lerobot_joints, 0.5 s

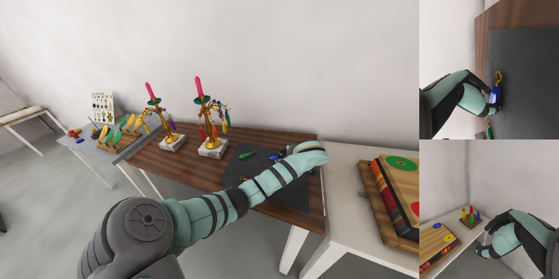R joints 91 120 -24 110 138 -115 126, 410 -401 480, 45 35 -82, 62 -78 0, 36, tips 12 15 105, 18 63 106, 4 64 106. L joints 57 14 -10 72 9 -118 56, 646 297 11, -23 60 -76, -94 -35 0, 10, tips 12 -22 104, 13 -52 106, 5 -36 60. Torso joints 149. Base. Head 52 27. Camera 185 71 512, 42 70 -58, 76 -62 -20
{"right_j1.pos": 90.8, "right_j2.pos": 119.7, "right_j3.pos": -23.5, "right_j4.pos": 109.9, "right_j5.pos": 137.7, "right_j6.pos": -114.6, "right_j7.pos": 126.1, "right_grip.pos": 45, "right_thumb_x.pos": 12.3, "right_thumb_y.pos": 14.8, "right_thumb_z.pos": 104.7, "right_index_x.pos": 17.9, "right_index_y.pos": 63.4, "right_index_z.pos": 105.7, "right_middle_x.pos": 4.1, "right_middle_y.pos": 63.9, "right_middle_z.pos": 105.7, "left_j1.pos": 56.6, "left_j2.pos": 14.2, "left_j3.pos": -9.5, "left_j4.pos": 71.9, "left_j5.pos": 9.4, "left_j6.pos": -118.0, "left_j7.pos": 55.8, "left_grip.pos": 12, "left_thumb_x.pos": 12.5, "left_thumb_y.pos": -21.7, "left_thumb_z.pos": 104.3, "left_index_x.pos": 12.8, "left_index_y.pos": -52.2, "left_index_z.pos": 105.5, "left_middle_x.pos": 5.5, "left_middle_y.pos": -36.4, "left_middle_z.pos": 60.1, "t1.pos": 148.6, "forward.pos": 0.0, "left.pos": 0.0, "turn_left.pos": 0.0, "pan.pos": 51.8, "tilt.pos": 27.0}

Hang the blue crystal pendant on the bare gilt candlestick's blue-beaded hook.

{"right_j1.pos": 90.9, "right_j2.pos": 119.8, "right_j3.pos": -23.5, "right_j4.pos": 109.9, "right_j5.pos": 137.7, "right_j6.pos": -114.6, "right_j7.pos": 126.1, "right_grip.pos": 45, "right_thumb_x.pos": 12.4, "right_thumb_y.pos": 14.8, "right_thumb_z.pos": 104.7, "right_index_x.pos": 17.9, "right_index_y.pos": 63.5, "right_index_z.pos": 105.7, "right_middle_x.pos": 4.1, "right_middle_y.pos": 63.9, "right_middle_z.pos": 105.7, "left_j1.pos": 56.8, "left_j2.pos": 13.9, "left_j3.pos": -8.5, "left_j4.pos": 73.3, "left_j5.pos": 9.6, "left_j6.pos": -119.8, "left_j7.pos": 55.3, "left_grip.pos": 0, "left_thumb_x.pos": 13.4, "left_thumb_y.pos": -35.8, "left_thumb_z.pos": 100.8, "left_index_x.pos": 14.6, "left_index_y.pos": -38.2, "left_index_z.pos": 100.8, "left_middle_x.pos": 5.5, "left_middle_y.pos": -36.6, "left_middle_z.pos": 54.3, "t1.pos": 148.6, "forward.pos": 0.0, "left.pos": 0.1, "turn_left.pos": 0.0, "pan.pos": 51.8, "tilt.pos": 27.0}
